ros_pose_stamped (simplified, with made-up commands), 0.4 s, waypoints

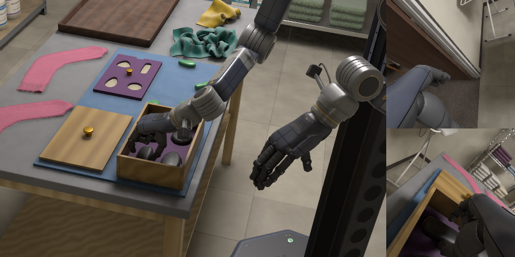R 539 -87 49, 17 -12 -98, 81 -56 20, 25, tips 15 19 124, 15 74 125, 6 44 69, -10 41 60, -22 40 55. L 397 334 284, 0 0 -100, -100 0 0, 96, tips 15 12 123, 21 -106 124, 4 -106 125, -13 -107 122, -28 -104 102. Base. Camera 961 1121 1025, -34 -75 -57, -93 36 8
right_pose: {position: {x: 0.5392, y: -0.0873, z: 0.0488}, orientation: {x: 0.881, y: 0.462, z: 0.046, w: 0.092}}
right_gripper: {position: 0.0249}
right_thumb: {thumb_x: 0.0145, thumb_y: 0.0192, thumb_z: 0.1240}
right_index: {index_x: 0.0154, index_y: 0.0742, index_z: 0.1252}
right_middle: {middle_x: 0.0065, middle_y: 0.0440, middle_z: 0.0694}
right_ring: {ring_x: -0.0099, ring_y: 0.0408, ring_z: 0.0603}
right_little: {little_x: -0.0217, little_y: 0.0401, little_z: 0.0546}
left_pose: {position: {x: 0.3967, y: 0.3342, z: 0.2843}, orientation: {x: 0.707, y: -0.707, z: 0.000, w: 0.001}}
left_gripper: {position: 0.0960}
left_thumb: {thumb_x: 0.0150, thumb_y: 0.0120, thumb_z: 0.1231}
left_index: {index_x: 0.0211, index_y: -0.1057, index_z: 0.1242}
left_middle: {middle_x: 0.0040, middle_y: -0.1062, middle_z: 0.1253}
left_ring: {ring_x: -0.0125, ring_y: -0.1069, ring_z: 0.1215}
left_little: {little_x: -0.0282, little_y: -0.1044, little_z: 0.1022}
base: {forward: 0.0000, left: 0.0000, turn_left: 0.000}

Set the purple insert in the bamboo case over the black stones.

right_pose: {position: {x: 0.5388, y: -0.0875, z: 0.0528}, orientation: {x: 0.881, y: 0.463, z: 0.043, w: 0.086}}
right_gripper: {position: 0.0255}
right_thumb: {thumb_x: 0.0147, thumb_y: 0.0193, thumb_z: 0.1240}
right_index: {index_x: 0.0155, index_y: 0.0736, index_z: 0.1251}
right_middle: {middle_x: 0.0065, middle_y: 0.0439, middle_z: 0.0736}
right_ring: {ring_x: -0.0099, ring_y: 0.0408, ring_z: 0.0635}
right_little: {little_x: -0.0206, little_y: 0.0390, little_z: 0.0581}
left_pose: {position: {x: 0.3968, y: 0.3339, z: 0.2843}, orientation: {x: 0.707, y: -0.707, z: 0.000, w: 0.001}}
base: {forward: 0.0001, left: 0.0000, turn_left: 0.000}
